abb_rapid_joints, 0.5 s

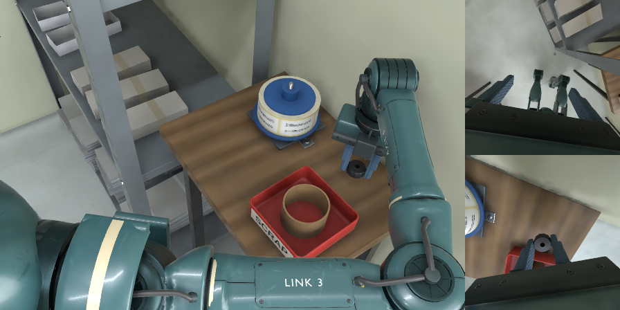R joints 123 86 -117 94 -87 96 -156, 386 -516 60, 0 0 -100, -27 -96 0, 33. L joints 143 35 -111 98 -47 97 -123, 388 152 268, 0 0 -100, 0 -100 0, 110. Torso joints 243. Base. Camera -138 -362 712, 62 9 -78, 15 -99 1
T_ROB_R: MoveAbsJ [123.4,86.0,-116.6,94.1,-87.2,96.4,-156.4], vmax, fine, tool0;
T_ROB_R: g_MoveTo 32.5;
T_ROB_L: MoveAbsJ [143.1,35.2,-111.1,97.6,-47.1,97.2,-123.0], vmax, fine, tool0;
T_ROB_L: g_MoveTo 110.0;
Set_torso [243.1];
Set_base [0.0,0.0,0.0];

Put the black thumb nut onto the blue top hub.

T_ROB_R: MoveAbsJ [124.2,66.2,-117.5,84.4,-77.3,95.5,-156.9], vmax, fine, tool0;
T_ROB_R: g_MoveTo 0.3;
T_ROB_L: MoveAbsJ [143.1,35.2,-111.0,97.5,-47.1,97.3,-123.0], vmax, fine, tool0;
Set_base [-0.1,0.2,0.0];
